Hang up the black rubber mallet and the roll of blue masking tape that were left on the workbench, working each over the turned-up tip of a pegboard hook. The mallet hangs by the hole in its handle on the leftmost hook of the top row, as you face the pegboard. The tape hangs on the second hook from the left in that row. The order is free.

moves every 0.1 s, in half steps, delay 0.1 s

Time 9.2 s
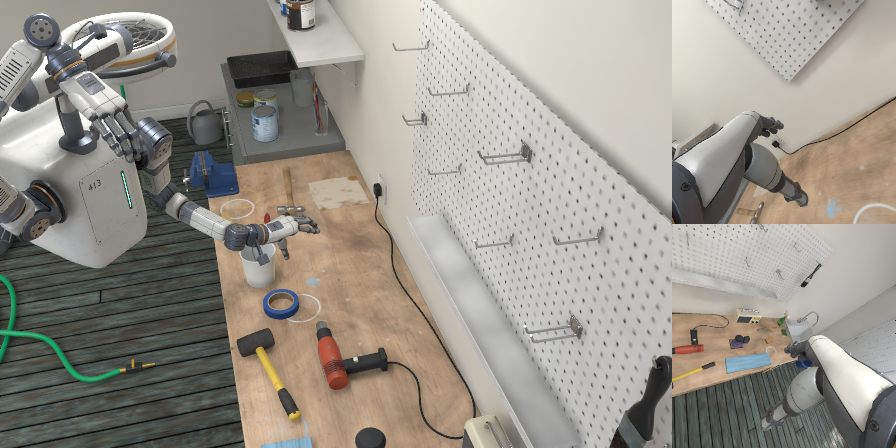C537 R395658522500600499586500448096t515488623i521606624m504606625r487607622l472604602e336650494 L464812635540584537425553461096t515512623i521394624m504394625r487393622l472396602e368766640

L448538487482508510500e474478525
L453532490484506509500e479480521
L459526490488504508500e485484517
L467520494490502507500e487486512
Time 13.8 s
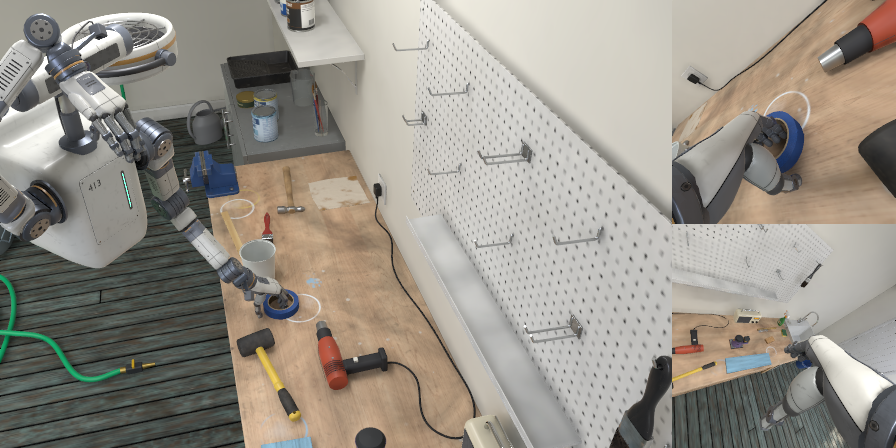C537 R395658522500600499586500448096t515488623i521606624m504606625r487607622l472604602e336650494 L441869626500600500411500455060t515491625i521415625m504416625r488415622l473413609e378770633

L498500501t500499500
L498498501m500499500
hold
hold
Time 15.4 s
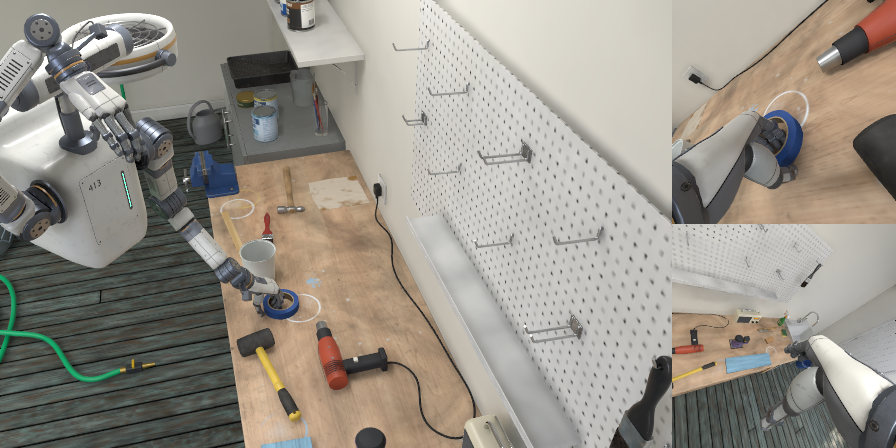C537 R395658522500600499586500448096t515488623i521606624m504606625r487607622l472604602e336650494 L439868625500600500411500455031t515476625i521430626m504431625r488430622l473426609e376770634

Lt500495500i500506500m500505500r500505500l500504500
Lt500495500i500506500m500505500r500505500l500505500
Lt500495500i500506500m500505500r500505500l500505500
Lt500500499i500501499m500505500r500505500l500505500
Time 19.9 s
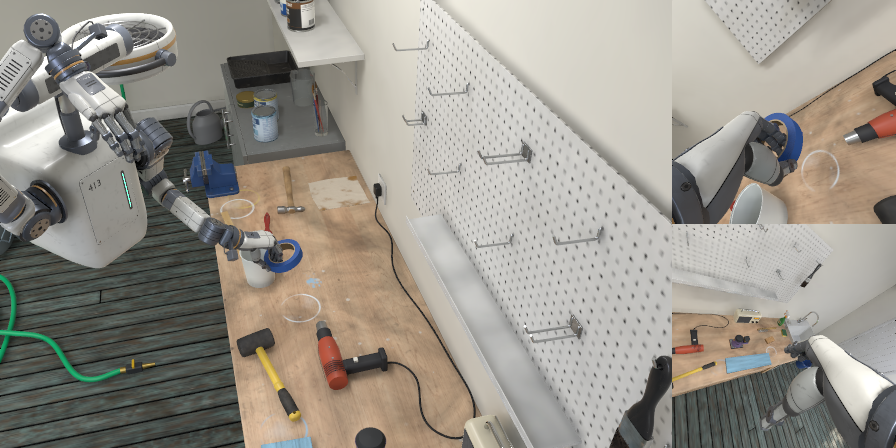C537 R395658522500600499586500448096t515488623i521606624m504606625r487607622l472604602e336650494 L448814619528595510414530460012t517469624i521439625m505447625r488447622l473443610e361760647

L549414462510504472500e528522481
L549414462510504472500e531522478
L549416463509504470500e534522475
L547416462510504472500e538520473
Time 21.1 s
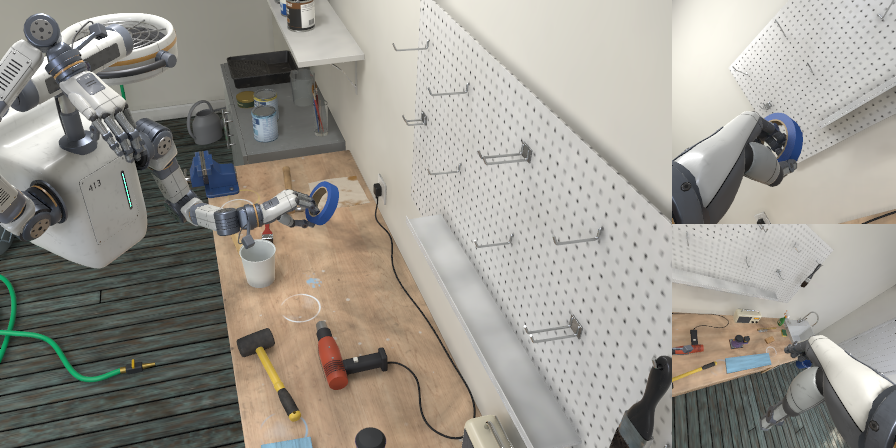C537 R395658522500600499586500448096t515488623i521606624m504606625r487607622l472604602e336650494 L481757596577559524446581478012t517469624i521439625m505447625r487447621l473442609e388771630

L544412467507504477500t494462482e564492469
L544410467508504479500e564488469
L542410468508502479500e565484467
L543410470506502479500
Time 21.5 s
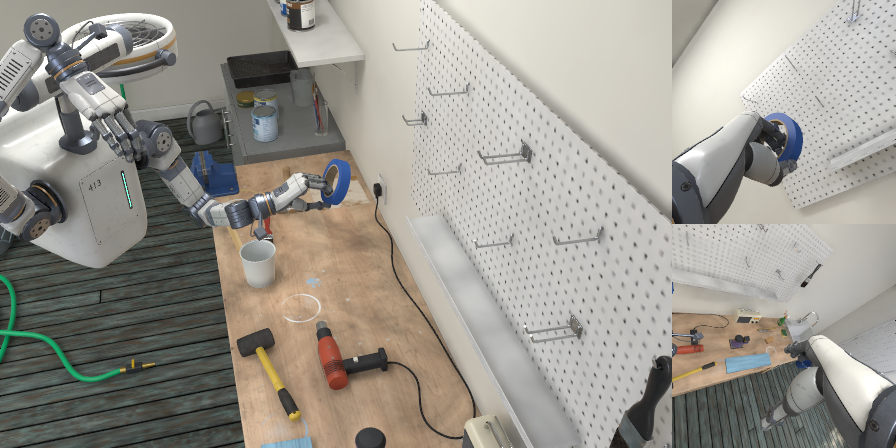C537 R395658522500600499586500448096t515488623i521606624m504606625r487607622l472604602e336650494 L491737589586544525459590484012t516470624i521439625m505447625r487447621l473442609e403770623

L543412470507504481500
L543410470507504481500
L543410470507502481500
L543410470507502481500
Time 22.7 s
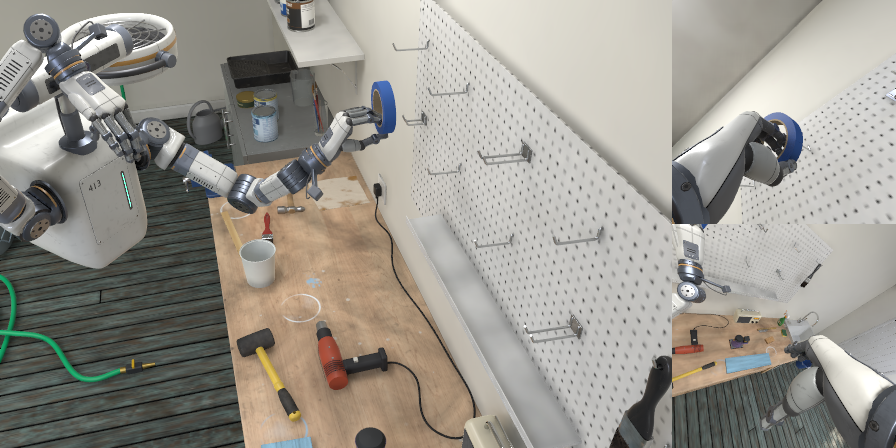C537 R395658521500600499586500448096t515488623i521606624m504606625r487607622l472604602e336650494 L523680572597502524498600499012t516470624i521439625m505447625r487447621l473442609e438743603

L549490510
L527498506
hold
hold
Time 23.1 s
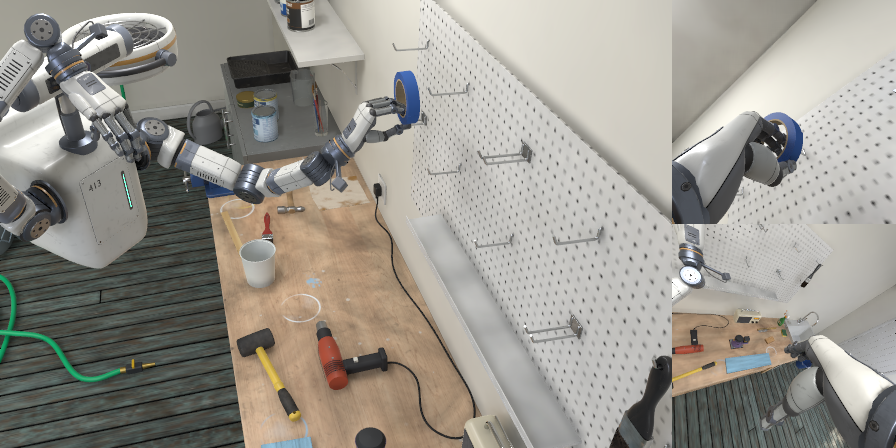C537 R396658522500600499586500448096t515488623i521606624m504606625r487607622l472604602e336650494 L533676573597501524499600500012t516470624i520439625m504447625r487447621l473442610e442735602

hold
L521502506
L545504509
L556504512
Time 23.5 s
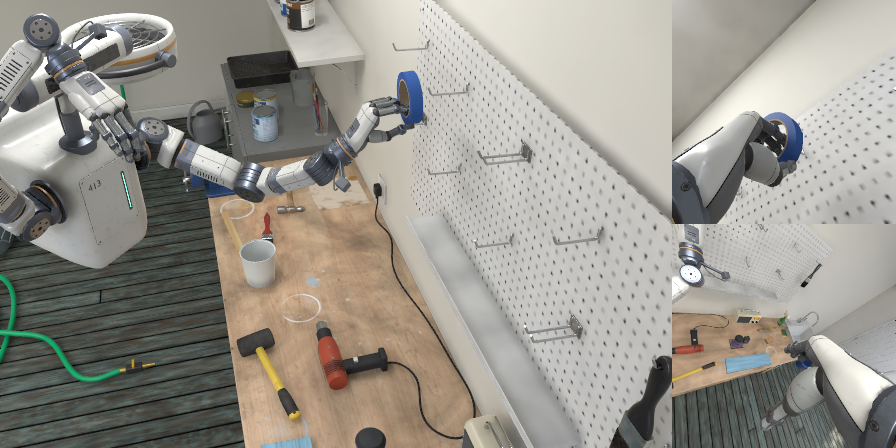C537 R395658522500600499586500448096t515488623i521606624m504606625r487607622l472604602e336650494 L536677574597501524499600499012t515470624i520439625m504447625r487447621l473442610e443734602

L556502512
L557500514
L552502513
L539514511
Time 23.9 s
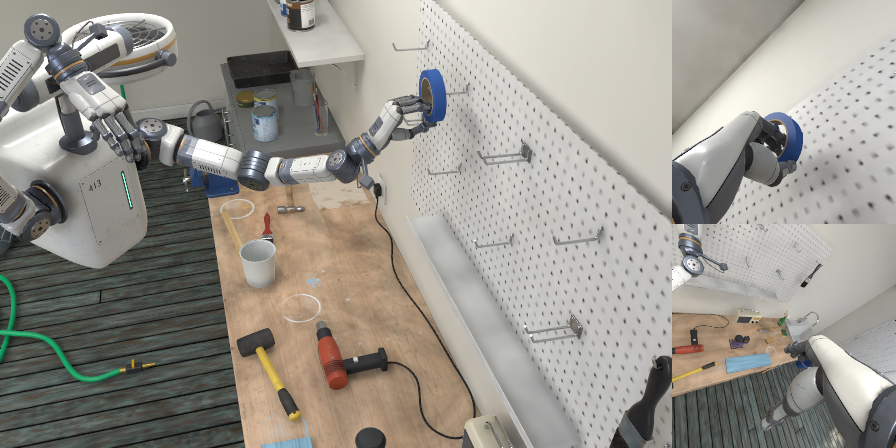C537 R396658522500600499586500448096t515488623i521606624m504606625r487607622l472604602e336650494 L547677576597500524500600500012t515470624i520439625m504447625r487447621l473442610e446724600

L523526507
L513532502
L506530500i500519492l497504499
L502520499
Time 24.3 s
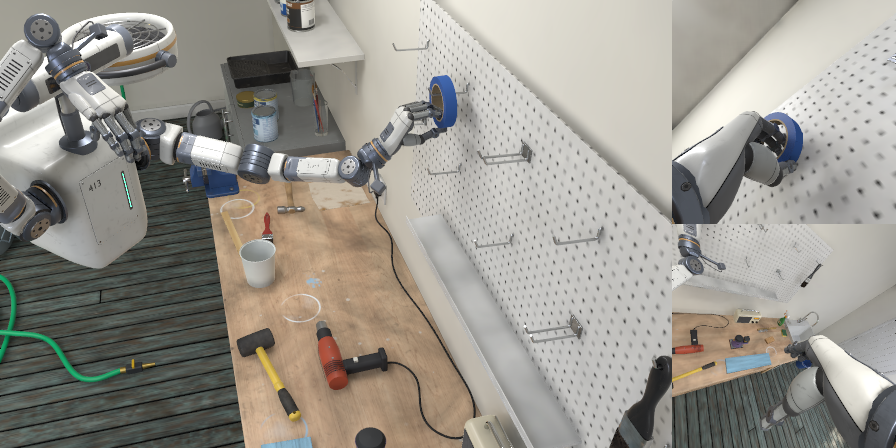C537 R396658522500600499586500448096t515488623i521606624m504606625r487607622l472604602e336650494 L554682578597500524500600500012t515470624i521439625m504447625r487447621l473442610e447718597

hold
hold
L500500500
L500504500i498517493m501508496
L500508500
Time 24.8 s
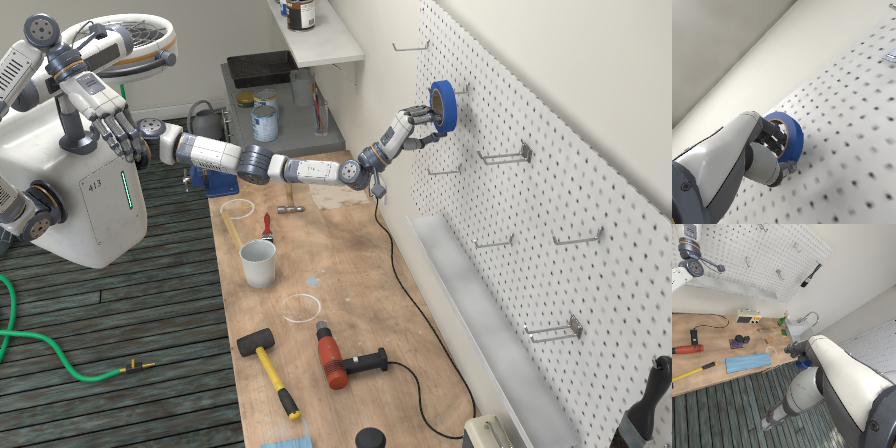C537 R395658522500600499586500448096t515488623i521606624m504606625r487607622l472604602e336650494 L554684578597500524500600500012t515471624i522440625m504448625r487447621l473441610e447719597

L500510500
L500512500i501519492r502505498
L501498502
hold
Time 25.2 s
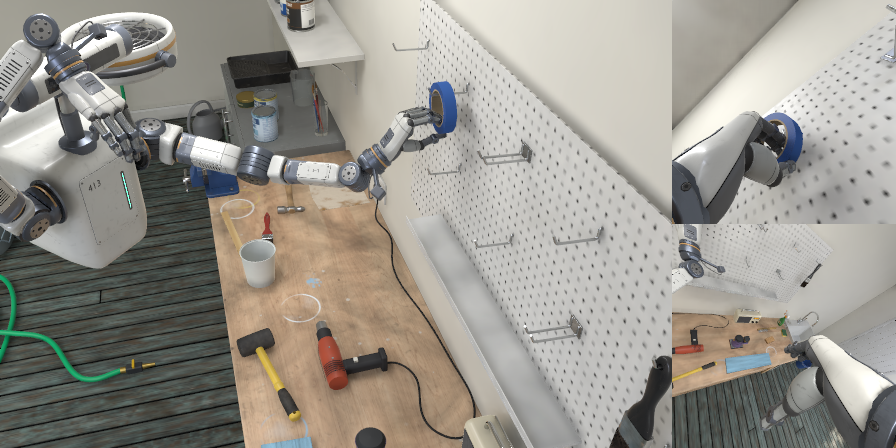C537 R395658521500600499586500448096t515488623i521606624m504606625r487607622l472604602e336650494 L553685578597500524500600500012t515470624i520439625m504447625r487447621l472441610e447719597

Li499518493r500505498
Li498516494r500504498l495506499
hold
hold
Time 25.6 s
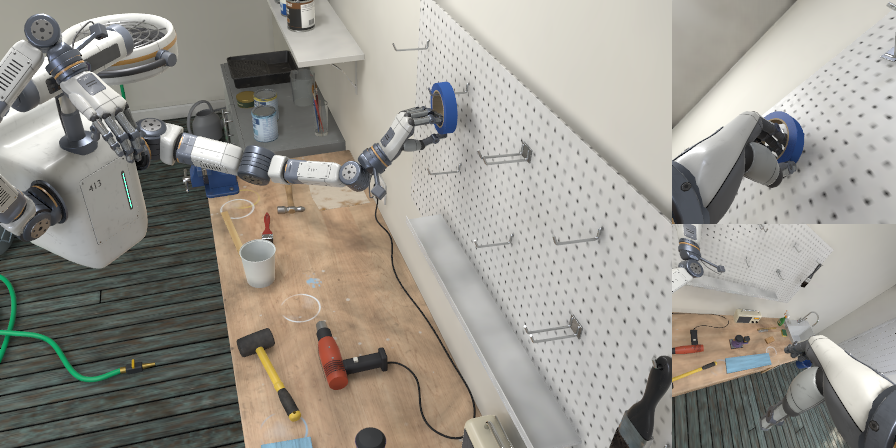C537 R396658521500600499586500448096t515488623i521606624m504606625r487607622l472604602e336650494 L554685578597500524500600500012t515471624i522441625m505448625r488447622l473440610e447719597

Lt496479493i500509497m500504498r500502499l500502500
L502500499t500501500i501501500m500501500r500500501l501499500
Lt500502500i501498500m500498500r500498500l500497500
Lt500504500i501496500m500496500r500496500l501498500
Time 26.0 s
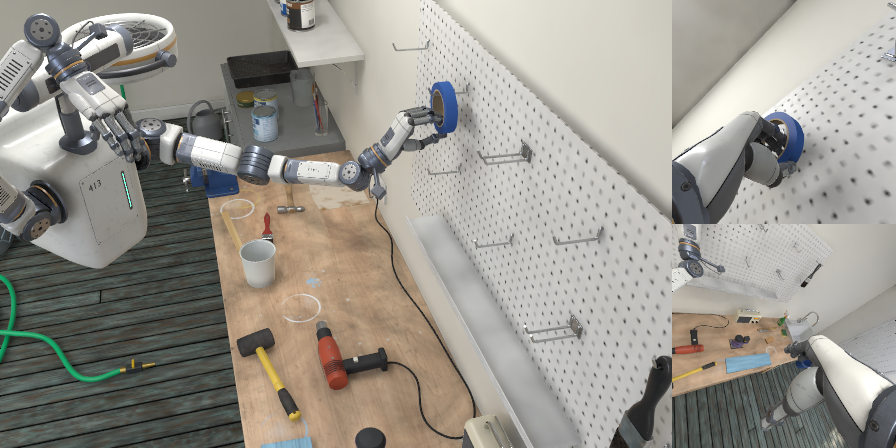C537 R396658522500600499586500448096t515488623i521606624m504606625r487607622l472604602e336650494 L554685578597500524500600500014t515472625i521440625m504447626r488446622l474440610e447719597

Lt500507499i501488500m501483500r500487500l498485499
Lt500513499i500481500m500479500r500479500l499484499
Lt500509499i499488500l499488499
Lt500502500i499496500r500491499l500494499
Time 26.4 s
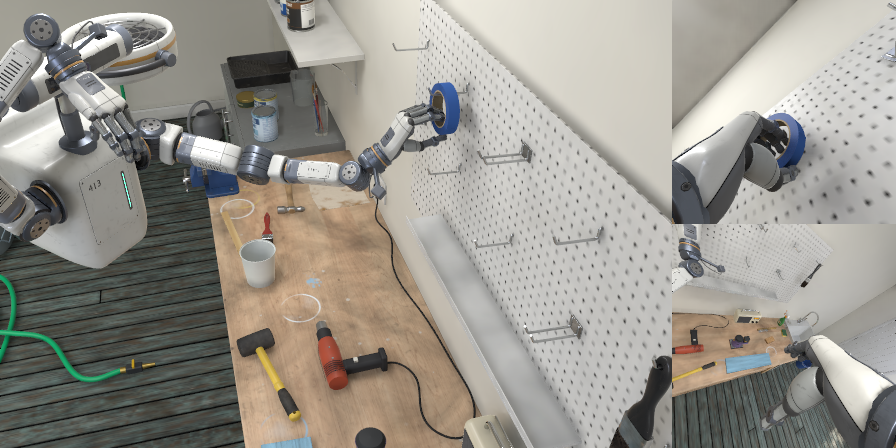C537 R395658522500600499586500448096t515488623i521606624m504606625r487607622l472604602e336650494 L554685578597500524500600500035t515480624i522429625m505433626r488433622l473428610e447719597

hold
Lt500497501
hold
hold
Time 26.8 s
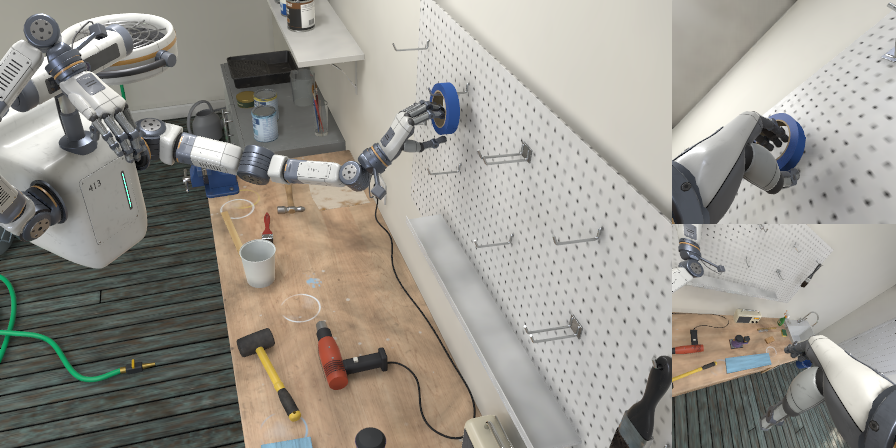C537 R395658522500600499586500448096t515488623i521606624m504606625r487607622l472604602e336650494 L554685578597500524500600500043t515483624i521425625m505425625r488424621l473422609e447719597

L479500494r500499500
L456500487t500501500i500499500m499499500
L439502486502500499500
L428504485502502499500
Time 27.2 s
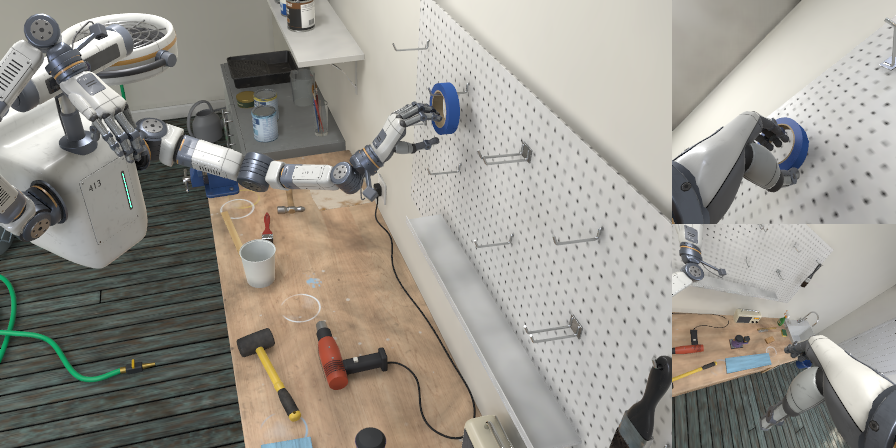C537 R396658521500600499586500448096t515488623i521606624m504606625r487607622l472604602e336650494 L548685576597501524499600500043t515482625i521424625m504424625r488424621l473422609e446726600

L426516486507508502500
L431532493516516505500
L441546500523522507500
L453552504524526509500
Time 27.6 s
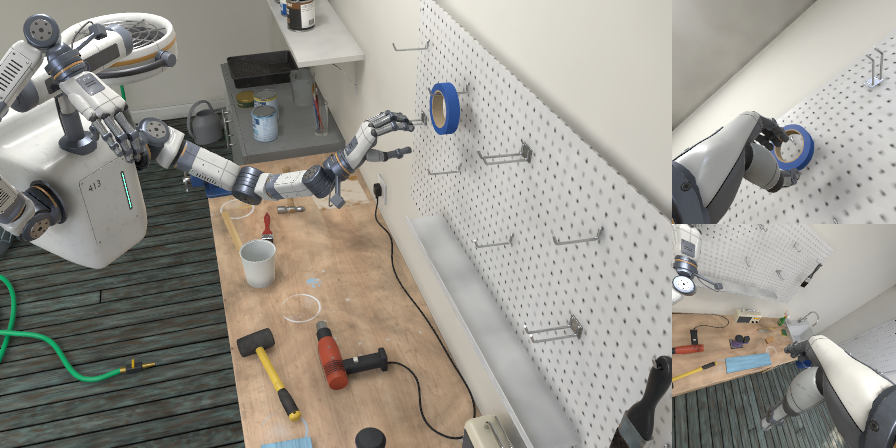C537 R395658521500600499586500449096t515488623i521606624m504606625r487607622l472604602e336650494 L533690574599502516497600508044t515483625i521424625m504424625r488424621l473422609e440741609

L458554507524528511500
L459554504526528511500
L459554504526528509500
L461554504524528511500
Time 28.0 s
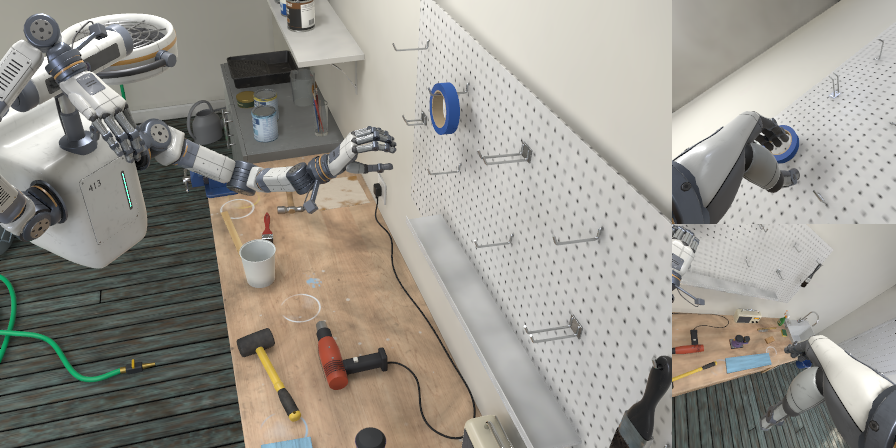C537 R395658522500600499586500449096t515488623i521606624m504606625r487607622l472604602e336650494 L523702574600508496493596528044t515483625i521424625m504424625r488424621l473422609e432748627

L462554506524528511500e473472588
L462554506526528511500
L462556506526528511500
L464554505524526511500
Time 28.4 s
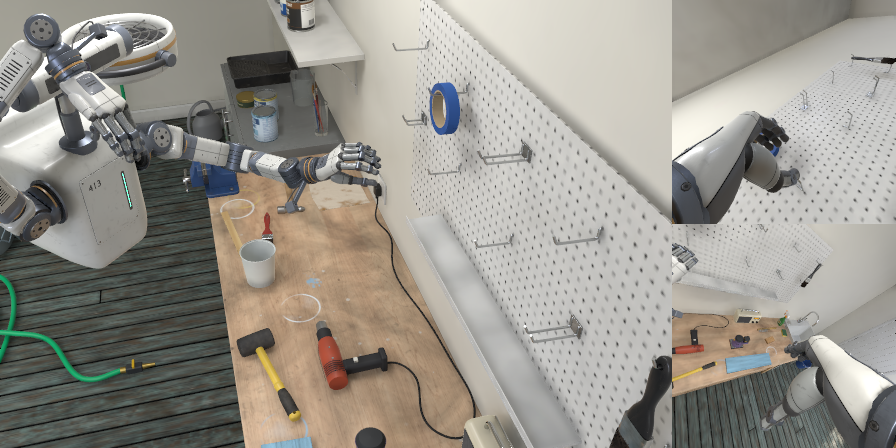C537 R395658522500600499586500448096t515488623i521606624m504606625r487607622l472604602e336650494 L515715574596519478494588548044t515483625i521424625m504424625r488424621l473422609e426743646

L463554503524526511500
L463554503524528511500
L464552505526528511500
L464552505526526511500
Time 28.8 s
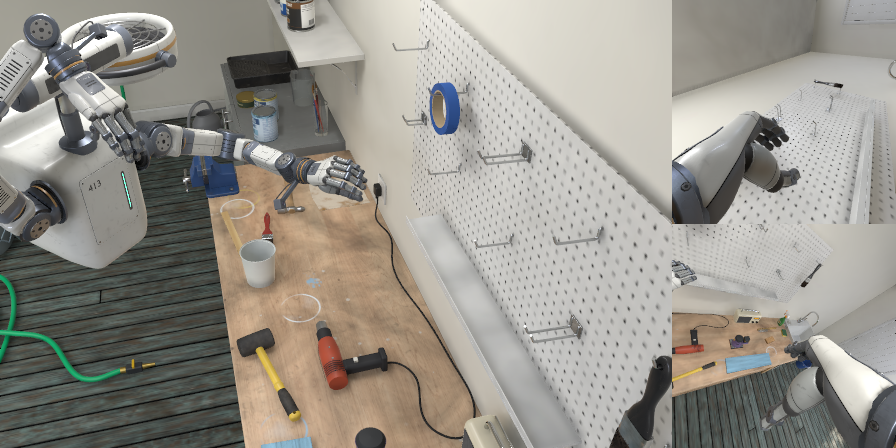C537 R395658522500600499586500448096t515488623i521606624m504606625r487607622l472604602e336650494 L506727575588532464499577564044t515483625i521424625m504424625r488424621l473422609e420739656

L464554505524526511500
L463554503524528511500
L463554503526528511500
L463554503526528511500e495488510
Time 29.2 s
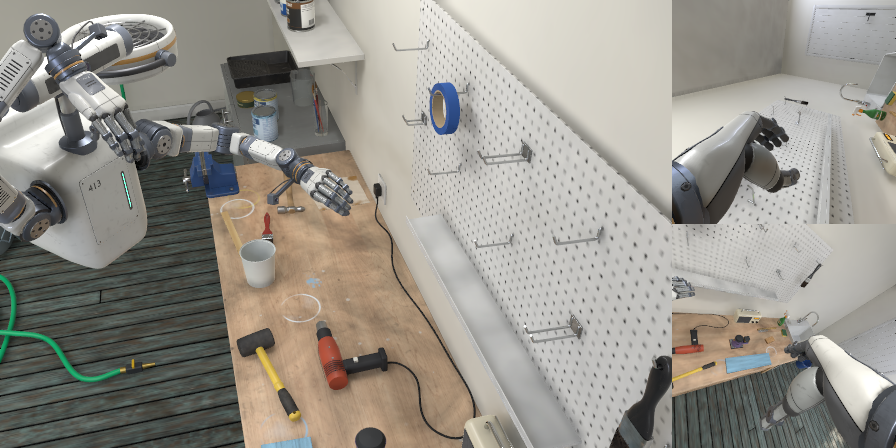C537 R395658522500600499586500448096t515488623i521606624m504606625r487607622l472604602e336650494 L497739575576546454508563577044t515483625i521424625m504424625r488424621l473422609e415736661

L464554505524526511500e498490507
L461554504524526511500e502486506
L461554504526526511500
L461554504526526511500
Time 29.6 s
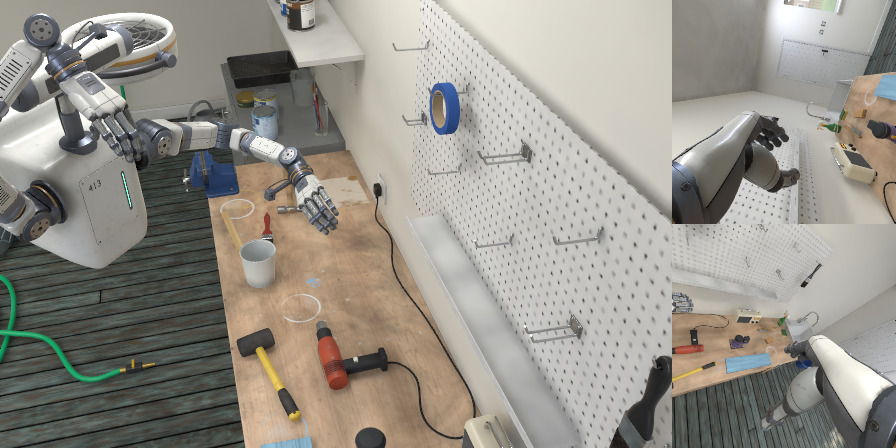C537 R395658522500600499586500448096t515488623i521606624m504606625r487607622l472604602e336650494 L488751575562560451520549585044t515483625i521424625m504424625r488424621l473422609e415733663

L461554502524528511500
L459556503524528511500
L458556505526526511500
L457556503526526511500
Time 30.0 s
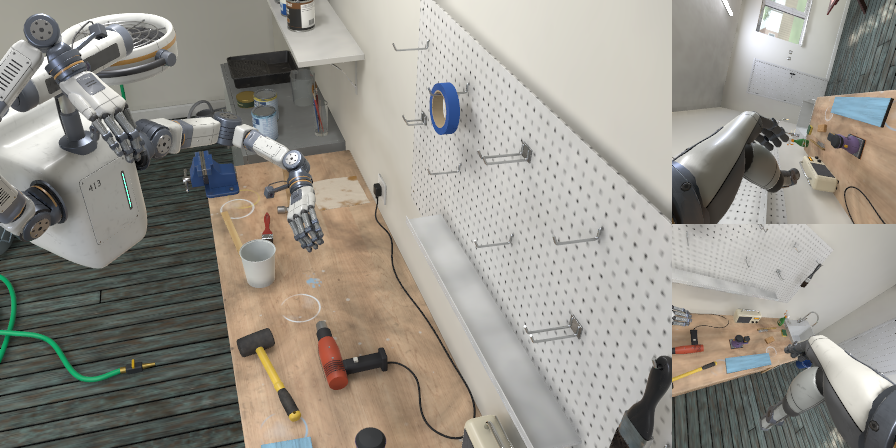C537 R395658522500600499586500448096t515488623i521606624m504606625r487607622l472604602e336650494 L479764576547574452535534587044t515483625i521424625m504424625r488424621l473422609e417730663

L457556503526528511500
L454558502524528511500
L453558502524526511500
L453558502526526511500
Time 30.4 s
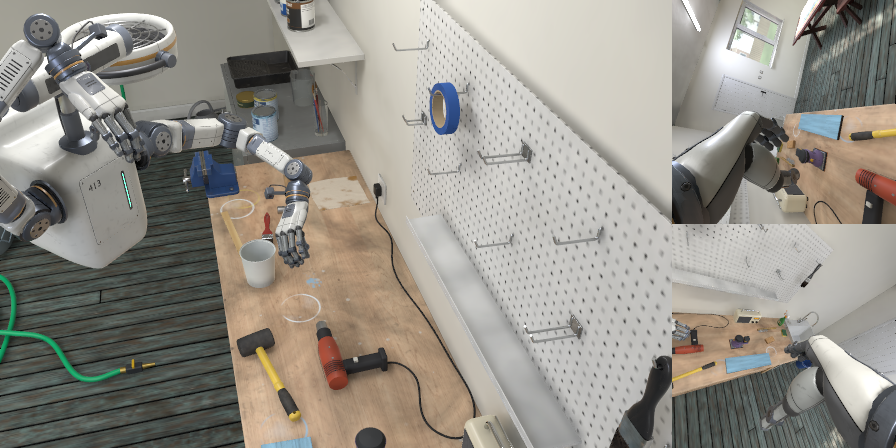C537 R395658522500600499586500448096t515488623i521606624m504606625r487607622l472604602e336650494 L469777577531586460550521584044t515483625i521424625m504424625r488424621l473422609e421730660

L453558502526528511500
L452558500524528511500
L452560500524526511500
L453560502526526511500
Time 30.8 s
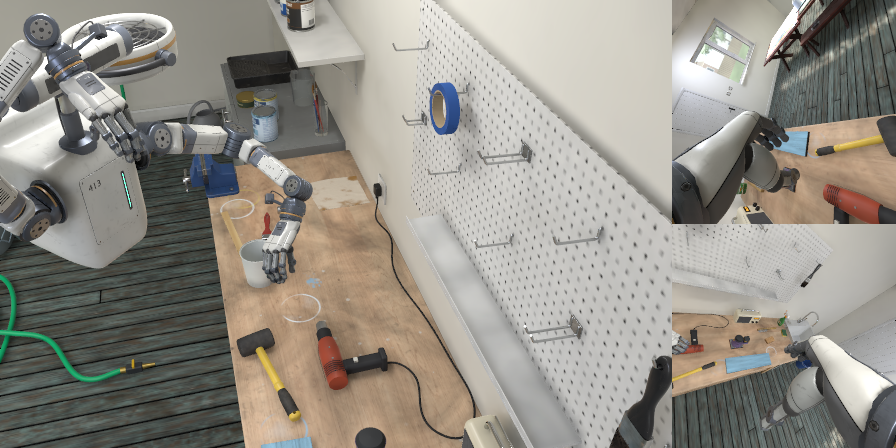C537 R395658522500600499586500448096t515488623i521606624m504606625r487607622l472604602e336650494 L457791577517595472566510575044t515483625i521424625m504424625r488424621l473422609e424735655

L453560502526526511500
L452558500526526511500
L450564501524526511500
L452570500524526511500
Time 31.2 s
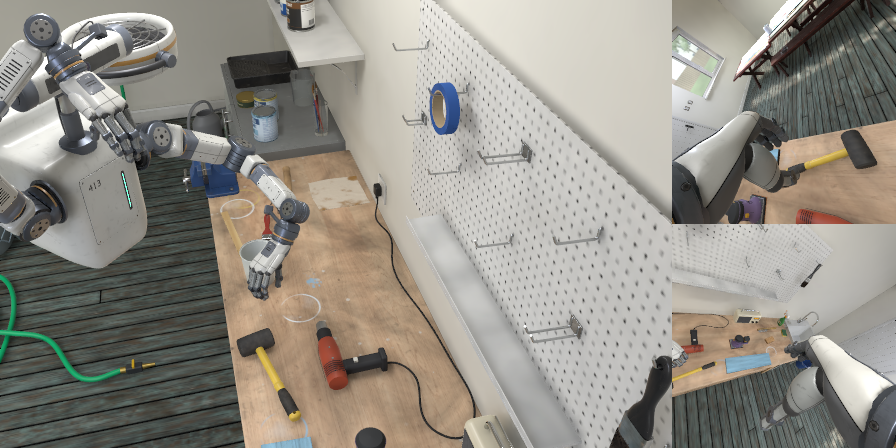C537 R395658522500600499586500448096t515488623i521606624m504606625r487607622l472604602e336650494 L446804578505599489579503562044t515483625i521424625m504424625r488424621l473422609e426741647

L458580501521524508500
L470586499516518505500
L479590500510510505500
L488586502505506503500
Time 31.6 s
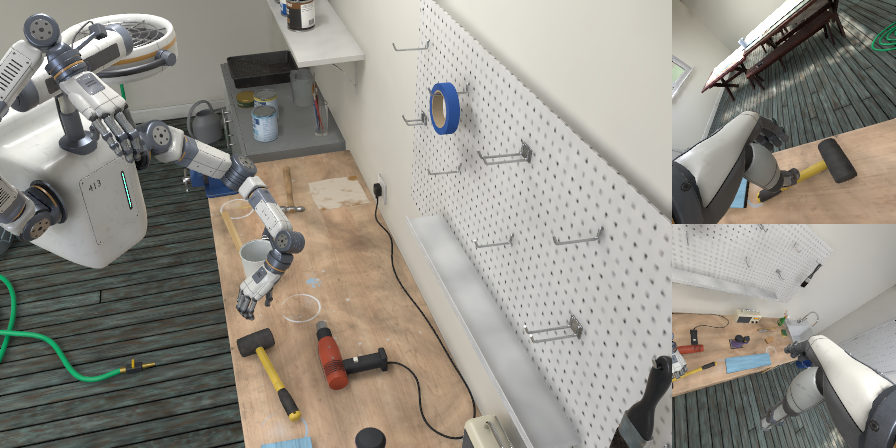C537 R395658522500600499586500448096t515488623i521606624m504606625r487607622l472604602e336650494 L438822579498600503588500548044t515483625i521424625m504424625r488424621l473422609e427749637

L494576502
L498560501
L500536500500500500500
hold
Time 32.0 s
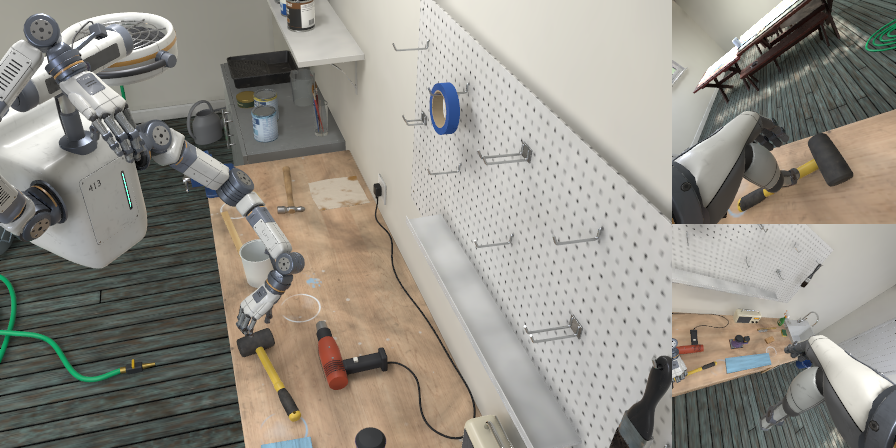C537 R395658522500600499586500448096t515488623i521606624m504606625r487607622l472604602e336650494 L437837579498600505588500547044t515483625i521424625m504424625r488424621l473422609e425755628

L500502500
hold
hold
R500506500e500506500 L500506500e498508501
R500522500e500522500 L500520500e498524501
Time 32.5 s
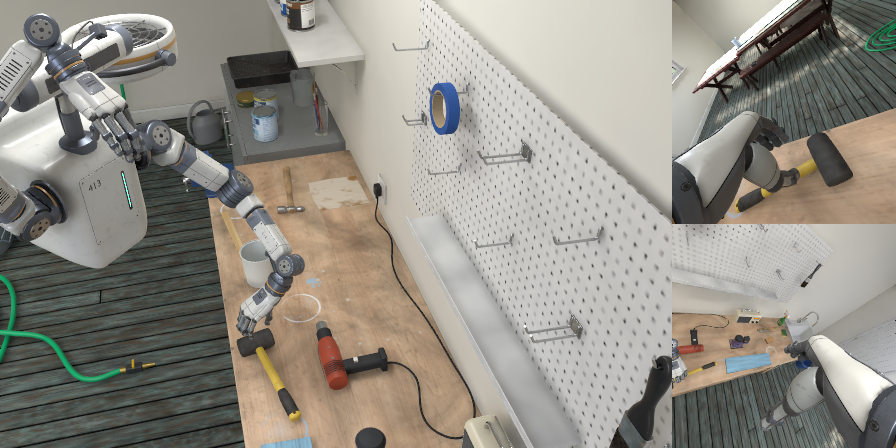C537 R395658522500600499586500448096t515488623i521606624m504606625r487607622l472604602e336650494 L437838579498600505588500547044t515483625i521424625m504424625r488424621l473422609e425756627

R500538500e500536500 L500536500e498538501
R500548500e499544498 L500546500e499544498
R500550500e499546496 L500550500e498544494
R500546500e499544498 L500546500e499542496
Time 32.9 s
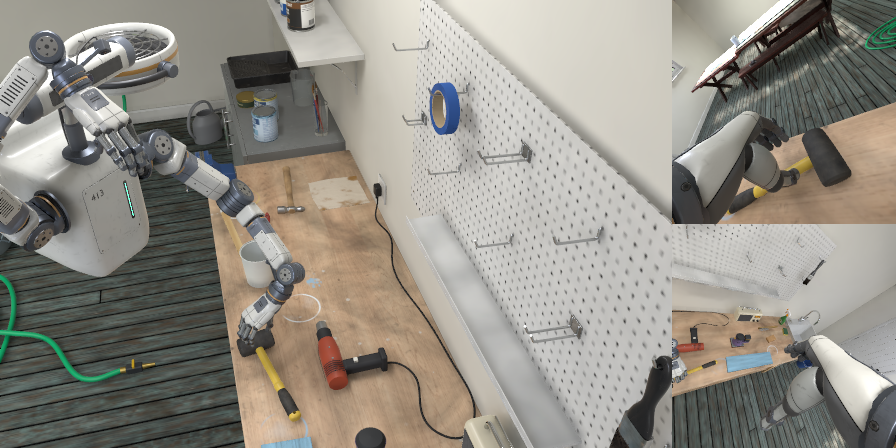C537 R395667522500600499586500448096t515488623i521606624m504606625r487607622l472604602e336657494 L437847579497600505588500547044t515483625i521424625m504424625r488424621l473422609e424763626

R500532500e501538504 L502534499e501538504
R500516500e502526508 L502518499e502526508
hold
R500500500
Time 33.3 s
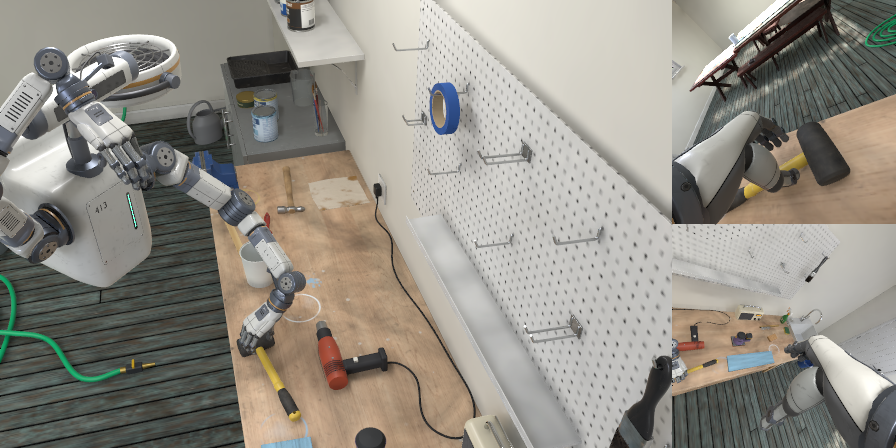C537 R395673522500600499586500449096t515488623i521606624m504606625r487607622l472604602e336665494 L437853579498600505588500547044t515483625i521424625m504424625r488424621l473422609e425771627

hold
hold
L501522496
L501542491t500499500i500501500m500501500
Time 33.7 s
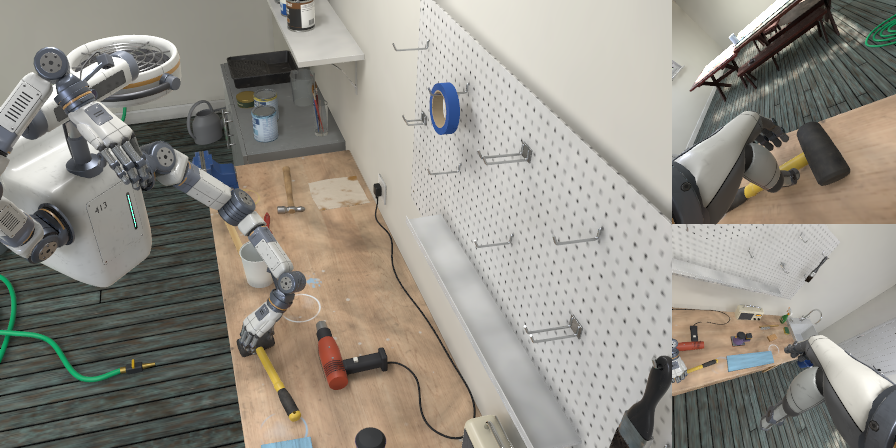C537 R395673521500600499586500448096t515488623i521606624m504606625r487607622l472604602e336665494 L437853579498600505588500547044t515483625i521424625m504424625r488424621l473422609e425771627

L501548491500502500500
L503542495
L502538499
L500534500
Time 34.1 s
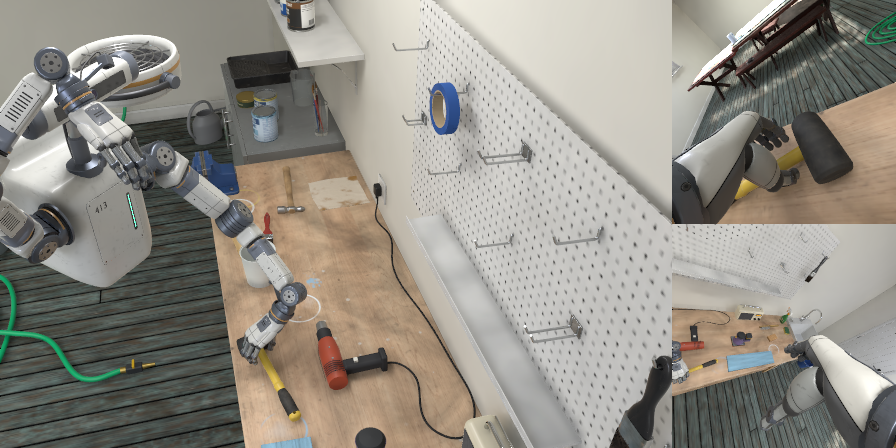C537 R395673521500600499586500448096t515488623i521606624m504606625r487607622l472604602e336665494 L437863577497600505589500546043t515482625i521425625m504425625r488424621l473422609e424774617

L500520500
hold
hold
hold
hold
